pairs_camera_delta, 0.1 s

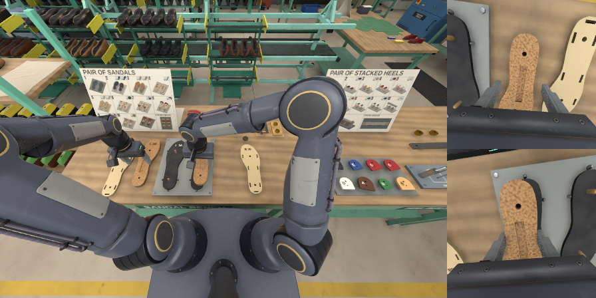R -92 59 639, 0 56 83, -100 -4 2, 55. L -370 55 651, 0 56 83, -100 2 -1, 76. Base. Head 0 56. Camera 627, 0 -56 -83

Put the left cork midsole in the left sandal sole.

R: position x=-13 y=+6 z=+2 rotation rx=+0.0 ry=-0.1 rz=+0.0 grip=-10 | L: position x=+0 y=+10 z=+14 rotation rx=+0.5 ry=-0.4 rz=+0.3 | base forward=+0 left=+0 turn_left=+0.0
